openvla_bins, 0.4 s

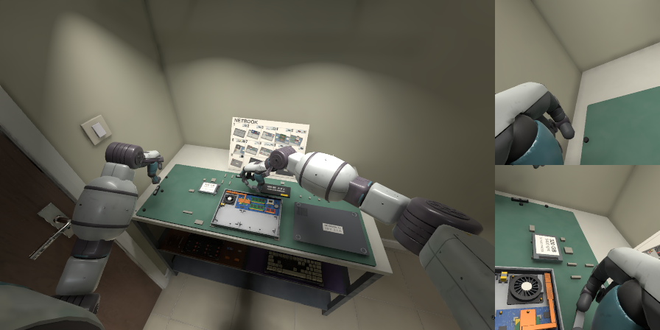R 14 104 875, -13 82 56, -72 -47 51, 12, tips 24 35 134, 27 79 136, 9 55 80. L -408 43 829, -1 71 71, 22 69 -69, 32, tips 24 -22 137, 24 -94 138, 9 -55 93. Base. Head 13 41. Camera 722, 0 -76 -65

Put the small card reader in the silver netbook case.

115 181 63 126 83 91 0 128 128 128 128 128 128 128 128 127 128 128 128 128 128 128 70 128 128 128 128 128 128 128 128 128 128 128 128 128 128
